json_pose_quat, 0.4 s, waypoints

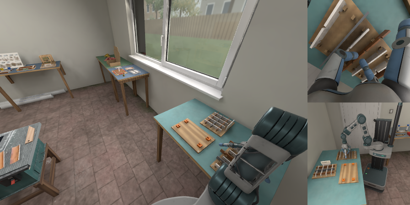R 298 -399 48, 0 1 -100, 45 -89 -1, 11, tips 0 -15 157, 124 0 138, 0 15 157, -124 0 138. Base. Camera 28 153 713, 81 -9 -57, -11 -99 0
{"arm": {"position": [0.298, -0.399, 0.048], "rotation": [0.005, -0.973, -0.231, 0.000], "gripper": 0.011, "thumb": [0.000, -0.015, 0.157], "index": [0.124, 0.000, 0.138], "middle": [0.000, 0.015, 0.157], "ring": [-0.124, 0.000, 0.138]}, "base": [0.000, 0.000, 0.000]}

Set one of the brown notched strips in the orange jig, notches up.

{"arm": {"position": [0.298, -0.399, 0.037], "rotation": [0.003, -0.973, -0.232, -0.001], "index": [0.123, 0.000, 0.139], "ring": [-0.123, 0.000, 0.139]}}
